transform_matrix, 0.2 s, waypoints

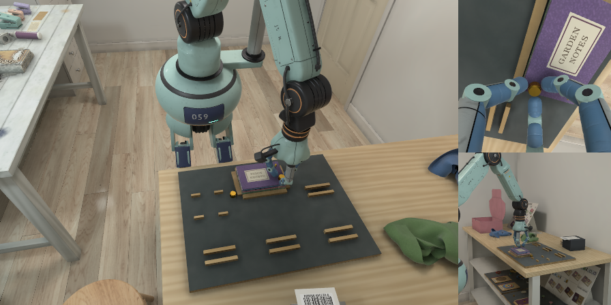R 426 156 55, -1 -1 -100, -98 19 1, 20, tips 0 -18 146, 16 9 147, -16 9 147. Base. Camera 848 -93 615, -68 16 -72, 19 98 4
matrix: -0.188 -0.982 -0.006 0.426 -0.982 0.188 -0.006 0.156 0.007 0.005 -1.000 0.055; gripper: 0.020; thumb: 0.000 -0.018 0.146; index: 0.016 0.009 0.147; middle: -0.016 0.009 0.147
base: 0.000 0.000 0.000

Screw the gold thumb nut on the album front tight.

matrix: 0.125 -0.992 -0.002 0.426 -0.992 -0.125 0.001 0.156 -0.001 0.001 -1.000 0.055; index: 0.015 0.008 0.146
